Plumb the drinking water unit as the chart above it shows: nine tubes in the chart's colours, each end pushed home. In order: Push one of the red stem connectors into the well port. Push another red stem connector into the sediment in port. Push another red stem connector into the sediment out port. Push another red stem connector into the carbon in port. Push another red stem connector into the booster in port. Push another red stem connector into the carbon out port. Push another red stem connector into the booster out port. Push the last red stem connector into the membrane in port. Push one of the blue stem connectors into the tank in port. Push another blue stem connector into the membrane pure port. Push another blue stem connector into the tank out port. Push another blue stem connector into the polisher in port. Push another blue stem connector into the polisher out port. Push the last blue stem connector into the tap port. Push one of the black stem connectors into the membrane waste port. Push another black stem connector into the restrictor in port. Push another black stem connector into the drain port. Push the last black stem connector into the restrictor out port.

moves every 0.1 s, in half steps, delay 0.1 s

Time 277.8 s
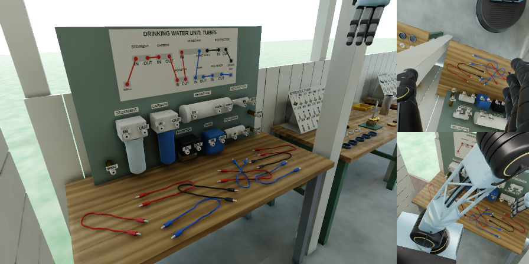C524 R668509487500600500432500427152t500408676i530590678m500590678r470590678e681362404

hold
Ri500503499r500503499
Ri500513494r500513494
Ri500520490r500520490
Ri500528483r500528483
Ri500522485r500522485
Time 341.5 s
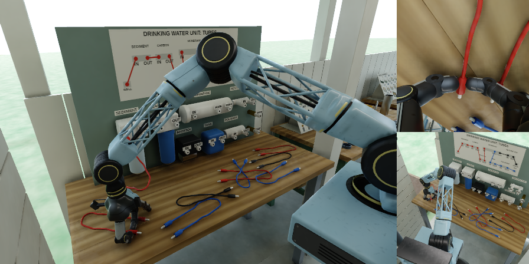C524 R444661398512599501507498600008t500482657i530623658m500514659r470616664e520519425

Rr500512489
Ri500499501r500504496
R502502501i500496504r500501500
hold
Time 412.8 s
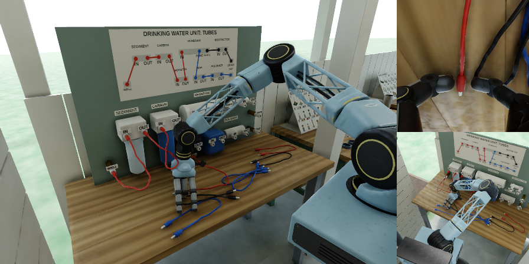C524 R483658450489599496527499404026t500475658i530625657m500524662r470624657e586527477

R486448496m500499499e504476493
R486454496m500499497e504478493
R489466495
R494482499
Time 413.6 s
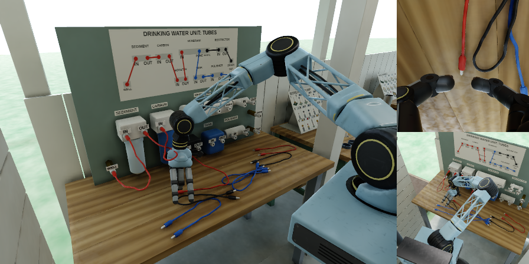C524 R480647449488599497527500404026t500474658i530625657m500524660r470625657e586522475

hold
R508520502
R514538504
R514548504
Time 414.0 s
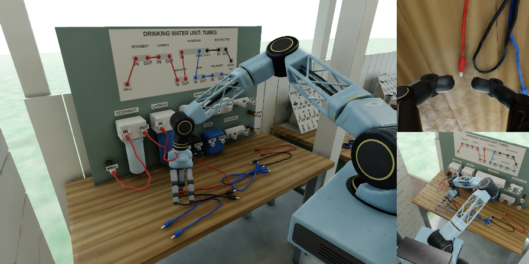C524 R481650449488599496527500404026t500474658i530625657m500524660r470625657e586523475

R509544501e498522508
R504540500e495526509
R502532501e494522506
R501518503
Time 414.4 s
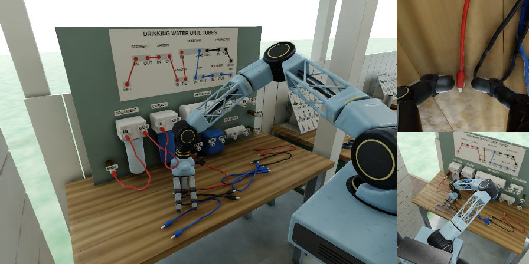C524 R482658450488599496527500404026t500474658i530625657m500524660r470625657e585527477

hold
Rm500500501
hold
hold
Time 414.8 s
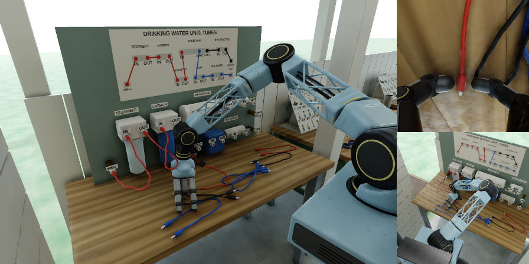C524 R482660450488599496527500404026t500474658i530625657m500523659r470625657e585529477

Rt500503500m500498501
Rt500505500m500496501
hold
Rt500504500m500501501
Rt500503500
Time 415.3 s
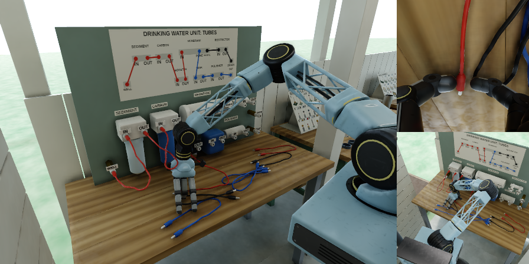C524 R483659450488599496527499404019t500479658i530625657m500522660r470625657e585529477

Rt500503500
Rt500503500
Rt500503500
R501504498t500503500
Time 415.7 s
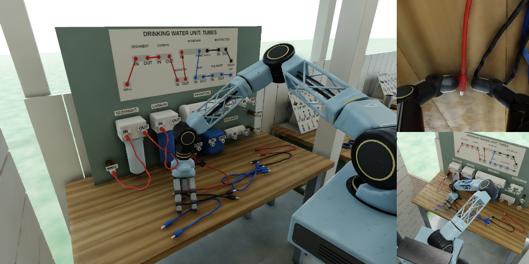C524 R482659450488599496527500404018t500482658i530625657m500523659r470625657e585529477

Rt500503500
R501502498502500501500t500503500m500501501
R500502500t500503500
Rt500503500
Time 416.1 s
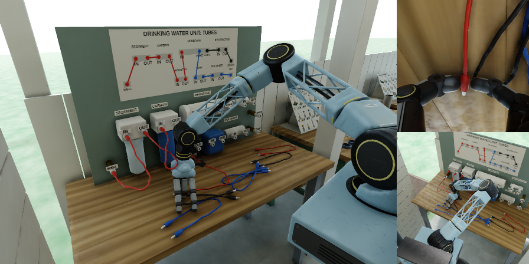C524 R483660450488599497527500404014t500485658i530625657m500522659r470625657e585529477

Rt500503500
Rt500503500
Rt500503500
Rt500498500m500501501
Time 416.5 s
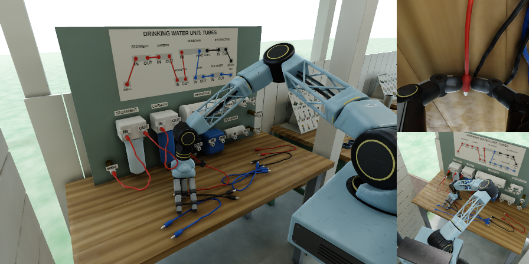C524 R483660450488599497527500404011t500488658i530625657m500522659r470625657e585529477

Rt500501498i500498502m500496499r500498502
Ri500496504r500496504
Ri500495504r500494505
Ri500495504r500496503
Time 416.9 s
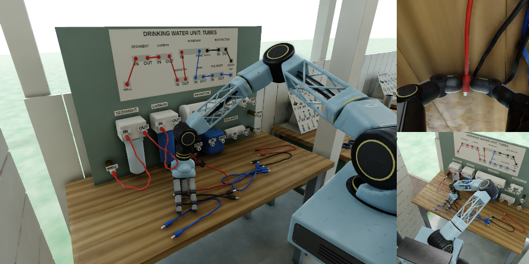C524 R483660450488599497527500404010t500488657i530622659m500521658r470622659e585529477

R501502503i500496503r500499501
Rr500498501
Ri500506495r500507494
Ri500511490
Ri500512489
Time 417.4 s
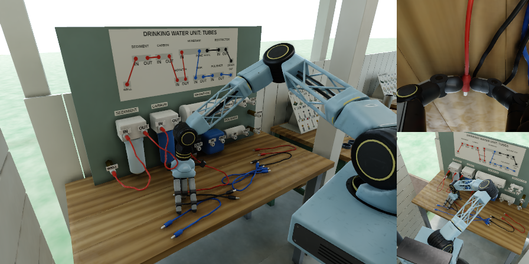C524 R483660450488599497527500404010t500488657i530623659m500521658r470622659e585529477

Ri500504496
Ri500497502
Ri500498502
Ri500502498
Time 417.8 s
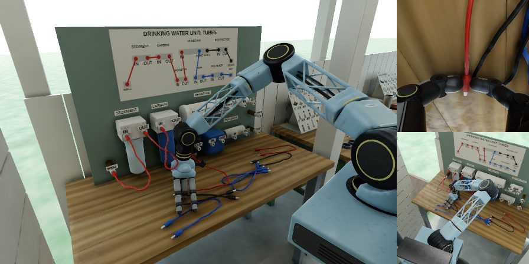C524 R483660450488599497527500404010t500488657i530626656m500521658r470626656e585529477

hold
hold
hold
R500502500t500486502i500497503m500500502r500499501
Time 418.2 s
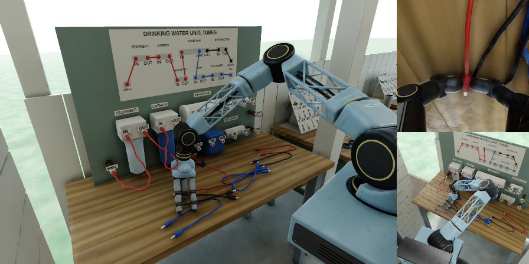C524 R483660450488599497527500404010t500488657i530628654m500521658r470626656e585529477

Rt500482501i500497503m500502502
Rt500482501m500503503
R499502502t500493500m500504503
Rt500500499m500504503
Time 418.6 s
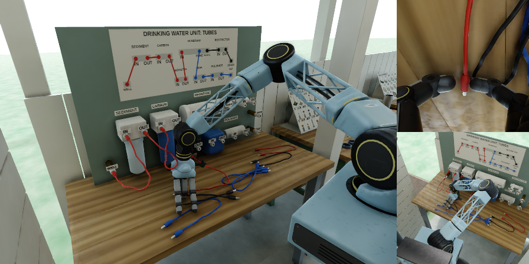C524 R483660450488599497527500404024t500474658i530625656m500521659r470625656e585528477

Rt500503500m500504503
Rm500504503
Rm500505503
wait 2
R498486499m500506504
R498470499
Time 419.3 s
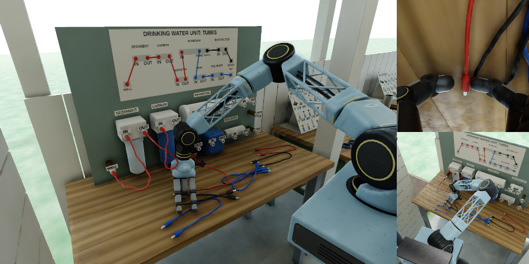C524 R483660450488599497527500404024t500474658i530625657m500522659r470625657e585528477

R495456497m500504502
R492454498m500498498e508480495
R488458497m500496498
R489466498m500497498
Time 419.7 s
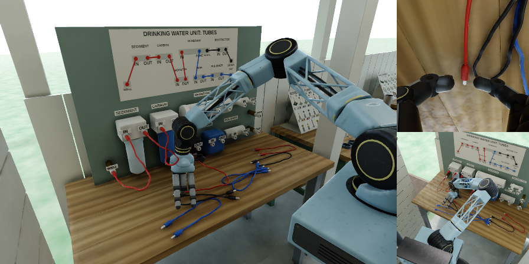C524 R482652449488599497527501404029t500474658i530625657m500527662r470625657e586524475

R494478499m500498499
hold
hold
hold
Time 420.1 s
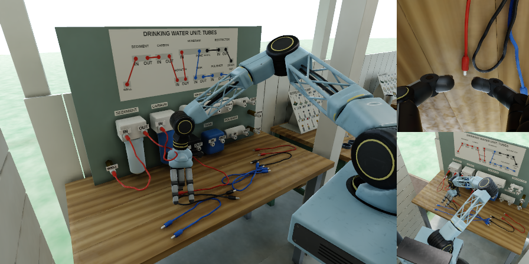C524 R480647449488599497527501404026t500474658i530625657m500524660r470625657e586522475

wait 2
R498500499
hold
R498500499
hold
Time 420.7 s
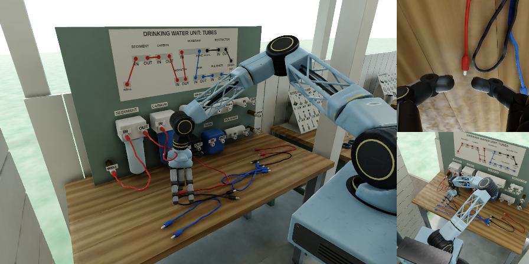C524 R480647449488599497527501404026t500474658i530625657m500524660r470625657e586522475

hold
R525494494498506499500t500503500m500496500
R550484486498514499500t500504500m500495500
R572476478499534497500t500504500m500495500e540444484
R571478475500548493500t500504500e528440477
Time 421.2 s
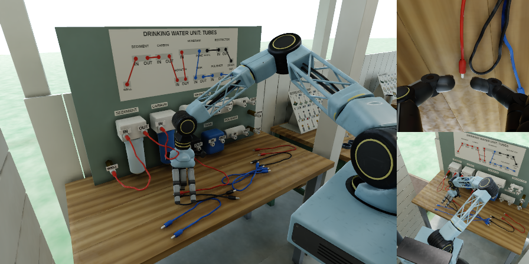C524 R486645447488599497520500402020t500477658i530625657m500520660r470625657e591515473

R550502479500542493500t500500499m500498499r500499500e505468484
R525526489499522495500t500504497i500497503m500492496r500497503
R509530496499508497500t500501500i500499500m500499500r500500499
Rt500502499i500499501m500497499r500499501
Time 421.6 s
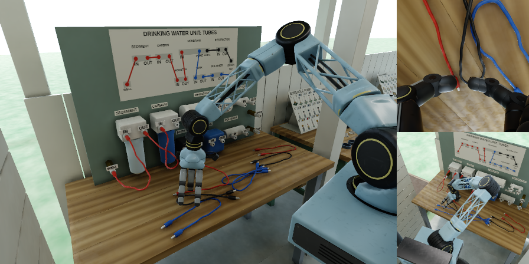C524 R495647444491600500496499400012t500479657i530624658m500515658r470624658e592512471

Rt500501501i500502498m500503502r500501499
Rr500503497
Rr500505496
R503506499i500502498
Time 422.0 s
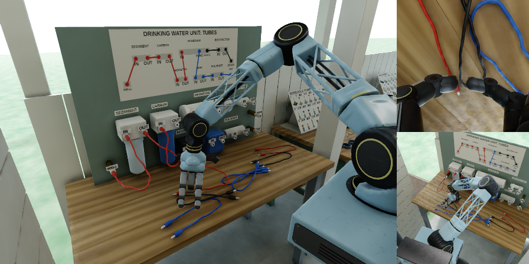C524 R495648444492600500495500400013t500481658i530623659m500516660r470622660e591512471

R509526501r500503497
R516544500r500501499
R515550502501498498500
R510546499e488530512
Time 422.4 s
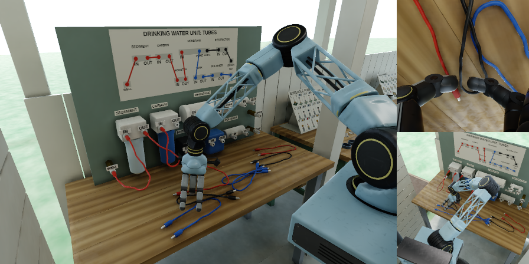C524 R498654444492600500495500400013t500481658i530623659m500517660r470625657e590515472

R503542499e488530512
R502534501
R502518501
Ri500501499
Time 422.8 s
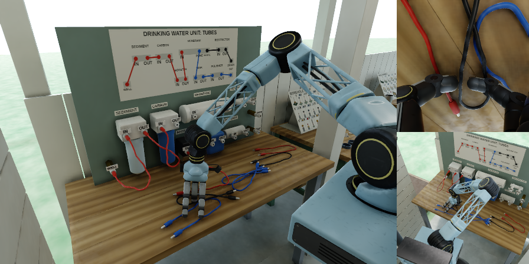C524 R498660444493600499496499400013t500481658i530625657m500517660r470625657e589519474

hold
hold
Rt500502500i500499501m500498500
Rt500505500m500495500
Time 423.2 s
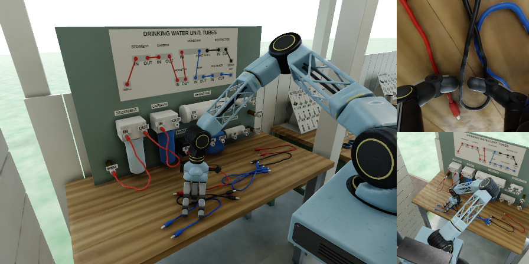C524 R498660444493600498496498400013t500481658i530626656m500517660r470625657e589520475

hold
Rt500500501m500495500
Rt500499500m500495500
Rm500495500
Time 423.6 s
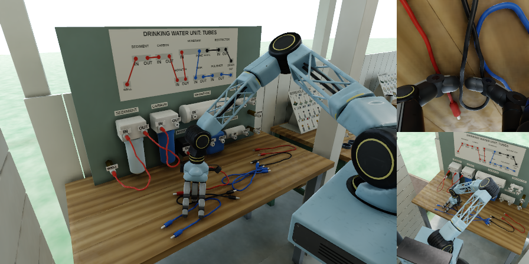C524 R498660444493600498496498400006t500483658i530626655m500512660r470625657e589520475

Rt500499500m500495500
Rm500495500
Rm500495500
Rm500494499
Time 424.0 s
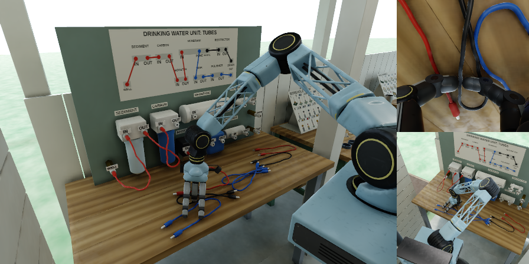C524 R498660444493600498496498400004t500481658i530626655m500508661r470625657e589520475

Rt500502500m500498499
Rt500509497i500496504m500489493r500496504
Rt500515493i500492507m500480486r500493506
Rt500518490i500490508m500474481r500493506
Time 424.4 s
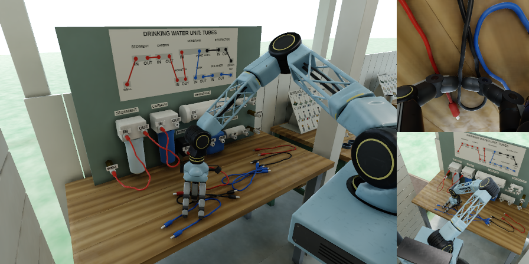C524 R498661444493600498496498400001t500483657i530627655m500507660r470623658e589520475

Ri500491508r500492506
R502508501i500493506r500492506
Rt500515491r500492506
Rr500492505
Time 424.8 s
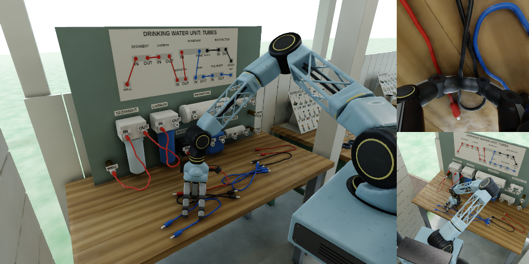C524 R498661444493600498496498400000t500485656i530626656m500504658r470614666e589520475

Rr500492505
Ri500498502m500477483r500499501
Ri500500499r500512491
Rr500514488
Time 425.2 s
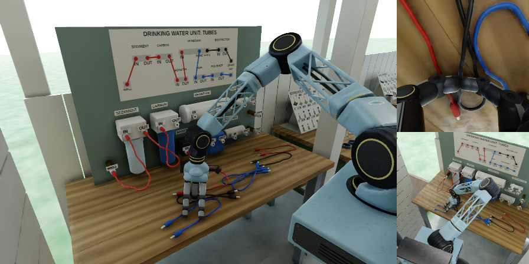C524 R498661444492600498496498400000t500486656i530627655m500504658r470614666e589520475

Rr500514488
Ri500499501r500507494
hold
Rr500499500
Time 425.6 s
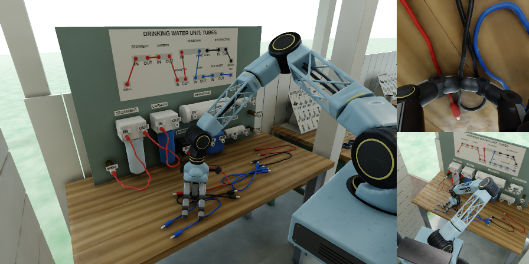C524 R498661444492600499496499400000t500486656i530627654m500504658r470628654e589520474

Rr500499501
Rr500502498
hold
Rr500502498
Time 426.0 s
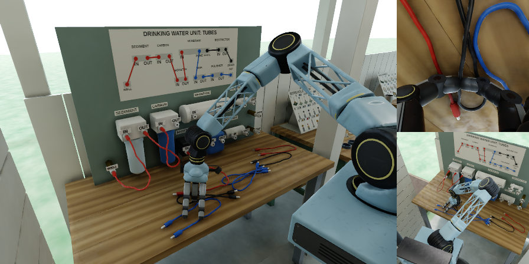C524 R498661444492600499496499400000t500486656i530628654m500504658r470626656e589519474

Rr500502498
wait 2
R514496485
R526488469
R532494459t500515491
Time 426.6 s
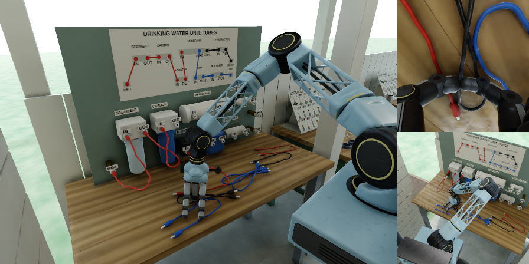C524 R500660442493600499496499400000t500486656i530627654m500504658r470626656e589517473

R529506464e500492496
R518512478e499506502
Re501504503
Rm500477483
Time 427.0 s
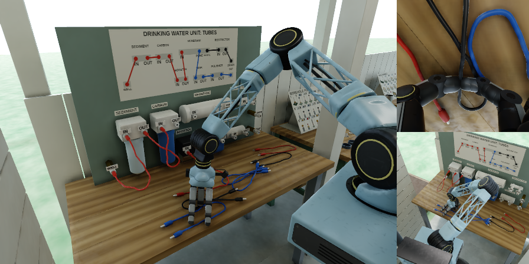C524 R504661436492600500496500400000t500486656i530627655m500504658r470626656e589516473

hold
hold
Rt500501502i500498502m500501499r500499501
Rt500497502m500514502
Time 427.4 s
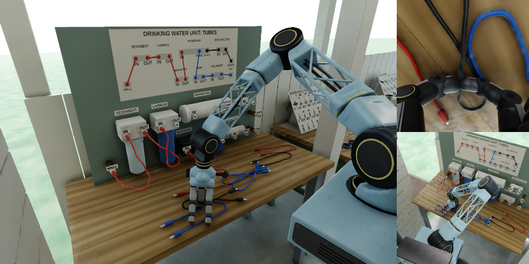C524 R505661436492600500496500400000t500486656i530627655m500504658r470626656e589516473

Rt500493502m500519502
Rt500489501m500521500
R500502500t500486502m500519500
Rt500487502m500515500
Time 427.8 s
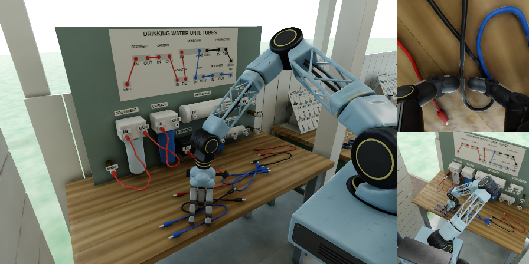C524 R505661436492600500496500400015t500481657i530625656m500520659r470625657e589516473

R501502503t500489501
Rt500501501
Rt500509499i500497503m500492499r500498502
Rt500517496i500495504m500482495r500495505
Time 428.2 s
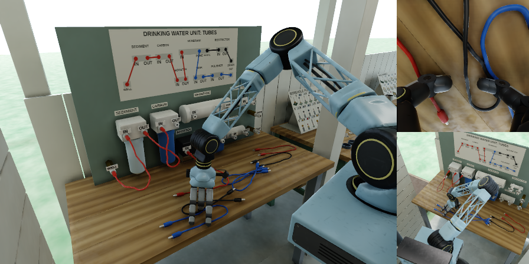C524 R505661436492600500496500400038t500472657i530625657m500533659r470625657e589516473

Rt500520492i500493506m500473489r500492507
Rt500516492i500492506m500477489r500491507
Rt500509496m500489496r500492506
Rt500484506i500501500m500512509r500507493
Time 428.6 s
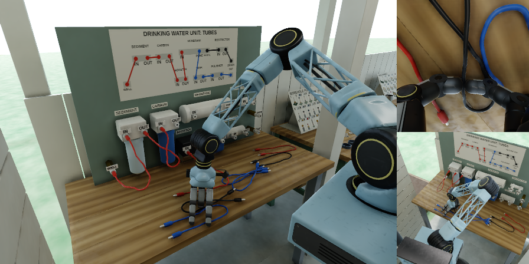C524 R505661436493600500496499400001t500488653i530622658m500513652r470618663e589516473

Rt500480506i500501500m500514510r500509492
Rt500482505i500503498m500514508r500510492
R500496500t500492502i500503497m500505502r500504497
R499482497i500502498m500503501r500499500
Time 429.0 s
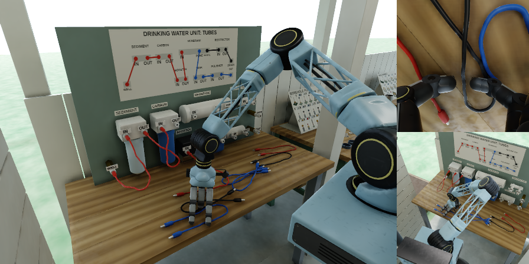C524 R505660436492600500496500400026t500474658i530624658m500523660r470627655e589516473

R499462502i500501499r500498502
R500452519t500502500m500500499
R502456539i500502498m500499499e539480498
R502466550
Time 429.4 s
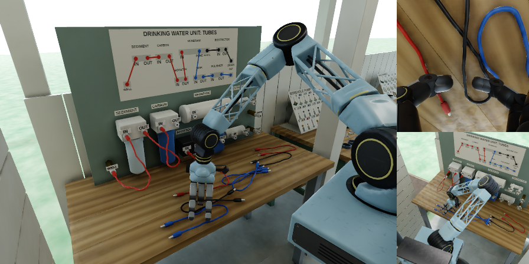C524 R505653439492600501496500400028t500473658i530623658m500525660r470625656e594510471

R503474546m500499500
R502486527
hold
hold
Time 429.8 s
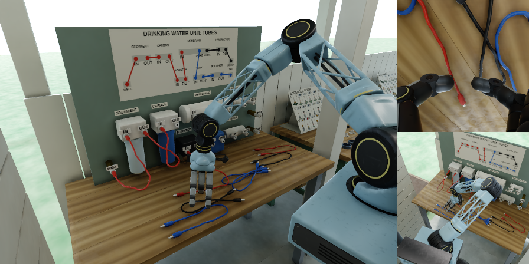C524 R505649446492600500496500400026t500474658i530623659m500524660r470625657e598509471

R500500500
hold
R487498502499498502500
R465492500501494503500
